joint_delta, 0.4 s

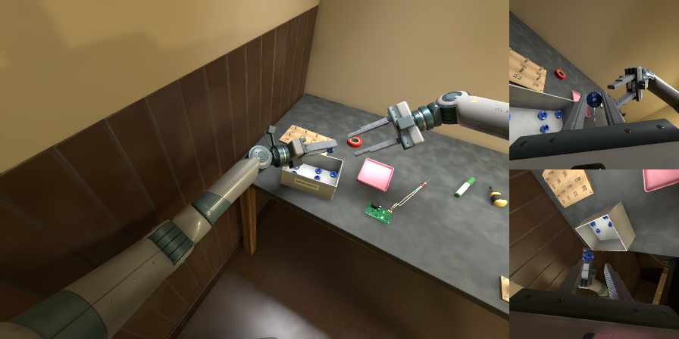R joints 85 61 -104 70 -25 67 -131, 662 -375 1030, 12 83 -55, -86 -18 -47, 50. L joints 43 -5 -48 66 89 -31 0, 693 -306 999, 28 -95 -12, -44 -24 86, 36. Torso joints 791. Camera 136 -10 1515, 68 -6 -74, -9 -100 0

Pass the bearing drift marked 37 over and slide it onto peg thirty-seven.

R466478502463579472497500 L453455587456620481316490
